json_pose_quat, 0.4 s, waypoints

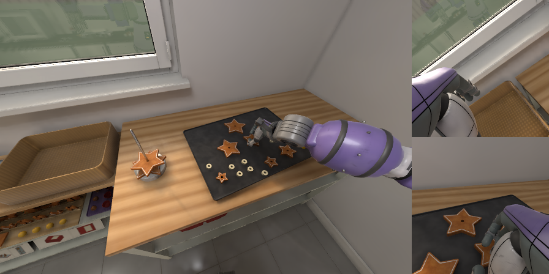R 506 -239 87, 21 37 -91, 87 -49 0, 19, tips 16 23 106, 17 70 108, 6 44 74, -10 40 65. L 441 447 345, 0 -1 -100, -99 -17 0, 96, tips 15 12 123, 21 -106 124, 4 -106 125, -13 -107 122. Base. Camera 142 -10 508, 68 -9 -73, -13 -99 0
{"right": {"position": [0.506, -0.239, 0.087], "rotation": [0.108, -0.843, -0.493, -0.188], "gripper": 0.019, "thumb": [0.016, 0.023, 0.106], "index": [0.017, 0.070, 0.108], "middle": [0.006, 0.044, 0.074], "ring": [-0.010, 0.040, 0.065]}, "left": {"position": [0.441, 0.447, 0.345], "rotation": [0.002, 0.765, -0.643, 0.002], "gripper": 0.096, "thumb": [0.015, 0.012, 0.123], "index": [0.021, -0.106, 0.124], "middle": [0.004, -0.106, 0.125], "ring": [-0.013, -0.107, 0.122]}, "base": [0.000, 0.000, 0.000]}

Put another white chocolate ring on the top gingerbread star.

{"right": {"position": [0.509, -0.380, 0.058], "rotation": [0.067, -0.925, -0.317, -0.198], "index": [0.017, 0.071, 0.108], "middle": [0.005, 0.044, 0.074], "ring": [-0.010, 0.040, 0.066]}}
